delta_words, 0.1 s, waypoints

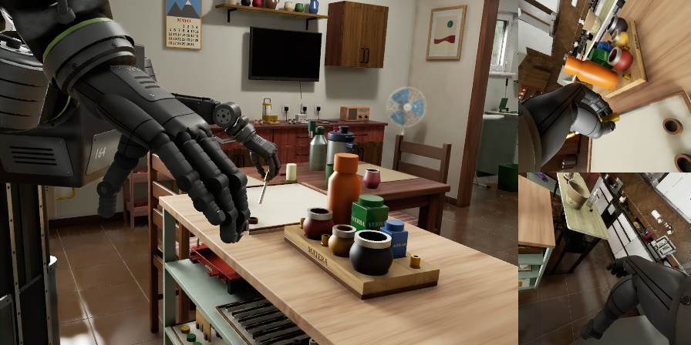R -65 112 336, 2 100 1, 96 -2 -30, 81, tips 13 -17 100, 18 95 101, 3 95 102, -10 96 99, -24 93 82. L 36 277 1234, 25 93 26, -83 8 55, 10, tips 13 -27 104, 19 -50 105, 5 -50 105, -9 -35 47, -18 -35 43. Base. Camera 426, 1 21 98, 100 -4 0

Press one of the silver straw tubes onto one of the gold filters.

R right 0 close 1t500500500i500500499m500501500r500499500l500500500 L right 31 up 13 near 40 tipaway 8 cw 10 tipright 5 close 10t501489497i499505498m500506498r500501501l500500500 B500500500
